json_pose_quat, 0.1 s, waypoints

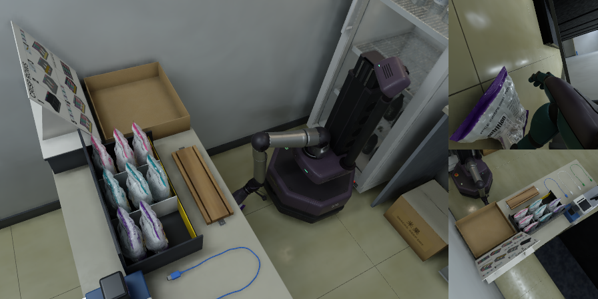R 513 -38 83, 30 -37 -88, 86 50 8, 96, tips 15 -30 112, 21 124 112, 3 125 114, -13 125 110, -29 120 89. Base. Camera 1128 844 1896, -32 -55 -77, -91 41 8
{"arm": {"position": [0.513, -0.038, 0.083], "rotation": [0.232, 0.492, 0.835, -0.086], "gripper": 0.096, "thumb": [0.015, -0.030, 0.112], "index": [0.021, 0.124, 0.112], "middle": [0.003, 0.125, 0.114], "ring": [-0.013, 0.125, 0.110], "little": [-0.029, 0.120, 0.089]}, "base": [0.000, 0.000, 0.000]}

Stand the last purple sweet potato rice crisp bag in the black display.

{"arm": {"position": [0.514, -0.036, 0.041], "rotation": [0.231, 0.496, 0.833, -0.084], "index": [0.021, 0.124, 0.113], "middle": [0.004, 0.125, 0.114], "ring": [-0.013, 0.124, 0.110]}, "base": [0.001, 0.000, 0.000]}
